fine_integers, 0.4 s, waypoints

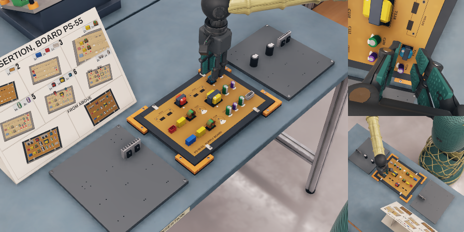R 767 -109 69, 0 0 -100, 100 9 0, 29. Camera -68 724 1102, 53 -44 -72, -63 -77 0
76676,-10899,6861,21116,23197,-14,2926

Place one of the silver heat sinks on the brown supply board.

76431,-25176,9406,21123,23194,-40,2928
